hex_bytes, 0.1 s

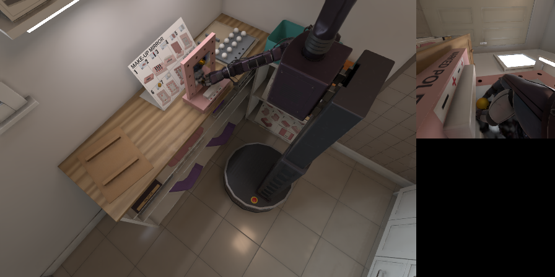R -51 942 791, -77 61 21, -54 -43 -72, 10, tips 12 23 104, 13 55 105, 6 36 55, -8 33 50, -18 33 46. Base. Camera 1817, -3 90 43, 100 4 0

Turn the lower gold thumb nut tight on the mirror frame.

80280B80D8D580371BD698107DF80080581B803800800800800800800800800800800800800
